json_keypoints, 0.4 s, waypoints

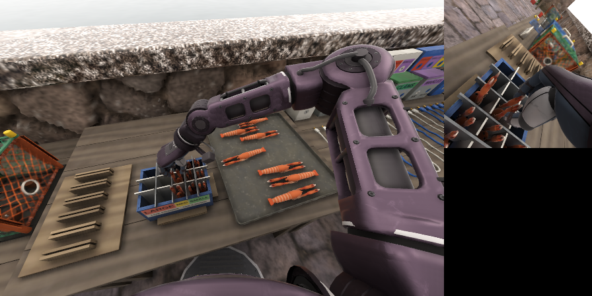R 354 127 143, 2 3 -100, -26 97 3, 13, tips 12 22 105, 13 58 106, 5 37 57, -8 35 51, -18 34 46. Base. Head -1 50. Camera 128 -3 521, 64 -2 -77, -3 -100 0
{"arm": {"points": [352.0, 123.6, 263.3, 358.1, 111.7, 142.9, 349.8, 143.2, 143.8], "thumb": [12.4, 22.2, 104.6], "index": [12.6, 58.3, 105.7], "middle": [5.0, 36.6, 56.9], "ring": [-8.0, 35.0, 50.9], "little": [-18.0, 33.8, 45.8]}, "base": [0.0, 0.0, 0.000], "head": [-0.026, 0.872]}

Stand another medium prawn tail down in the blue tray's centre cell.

{"arm": {"points": [351.9, 124.0, 263.1, 359.2, 106.7, 142.6, 348.2, 148.5, 143.7], "thumb": [12.2, 13.8, 104.7], "index": [12.7, 64.8, 105.8], "middle": [5.0, 36.6, 58.9], "ring": [-8.0, 35.1, 52.9], "little": [-18.0, 33.8, 46.8]}, "base": [-0.2, 0.1, 0.000]}
